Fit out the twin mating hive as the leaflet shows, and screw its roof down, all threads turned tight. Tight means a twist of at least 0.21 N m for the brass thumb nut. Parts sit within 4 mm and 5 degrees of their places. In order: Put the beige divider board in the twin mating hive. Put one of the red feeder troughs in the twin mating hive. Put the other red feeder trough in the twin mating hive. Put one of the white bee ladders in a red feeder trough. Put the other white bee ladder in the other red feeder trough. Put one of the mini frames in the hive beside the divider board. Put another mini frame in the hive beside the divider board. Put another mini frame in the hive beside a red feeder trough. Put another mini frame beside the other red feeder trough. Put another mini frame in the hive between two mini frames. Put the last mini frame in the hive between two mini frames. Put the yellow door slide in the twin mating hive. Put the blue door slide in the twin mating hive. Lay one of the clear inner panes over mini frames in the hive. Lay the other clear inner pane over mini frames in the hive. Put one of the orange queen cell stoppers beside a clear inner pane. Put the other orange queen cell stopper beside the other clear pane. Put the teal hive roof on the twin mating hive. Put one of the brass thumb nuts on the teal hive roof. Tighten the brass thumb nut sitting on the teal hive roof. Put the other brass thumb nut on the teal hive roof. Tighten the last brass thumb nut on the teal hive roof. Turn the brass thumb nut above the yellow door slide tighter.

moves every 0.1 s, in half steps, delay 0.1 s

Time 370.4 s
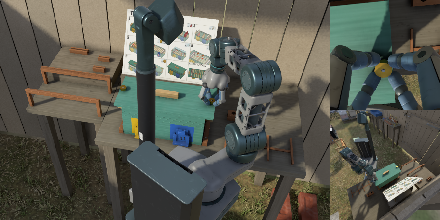C545 R552758523500600500548500412027t500476657i521500655m500522656r476500657e572674457

Ri507500502r493500500
Rt500497501i505500502
Rt500498501i503500501r494500501
Rt500498501
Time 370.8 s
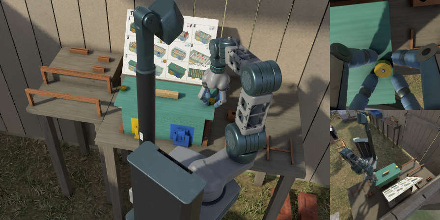C545 R552759523500600500548500412038t500471657i528500657m500528657r470500657e572674457

Rt500497501m500501501
hold
Ri501500500m500501500r499500501
hold
Rr500500501
R500498500t500498501
R498482499r501500500
R495464496500494500500t500500501
R485460484500478500500t500501499
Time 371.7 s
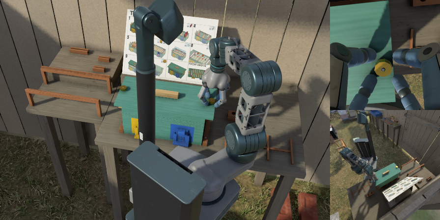C545 R552757523500600500548500412042t500468658i530500657m500530657r468500658e572674456

R471468469500458500500t500502499r501500499
R460478460500442500500r501500500
R452486457498434499500
R452492457498432499500
